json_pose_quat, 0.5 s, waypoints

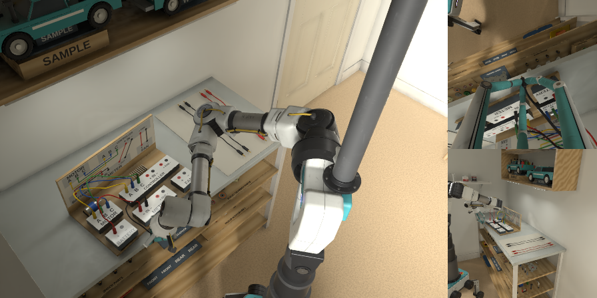R 486 -30 862, 34 -18 -93, 94 8 33, 6, tips 0 -6 199, 11 6 199, -7 5 199. Base. Camera 180 654 2107, 9 -67 -73, -98 -17 4
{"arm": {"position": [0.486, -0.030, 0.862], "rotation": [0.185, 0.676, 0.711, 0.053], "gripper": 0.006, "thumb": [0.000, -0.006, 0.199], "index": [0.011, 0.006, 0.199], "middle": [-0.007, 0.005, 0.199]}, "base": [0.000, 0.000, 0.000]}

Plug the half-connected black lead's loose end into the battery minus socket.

{"arm": {"position": [0.554, -0.045, 0.947], "rotation": [0.149, 0.594, 0.788, 0.057], "gripper": 0.000, "thumb": [0.000, 0.005, 0.195], "index": [-0.007, -0.004, 0.192], "middle": [0.006, -0.002, 0.193]}}
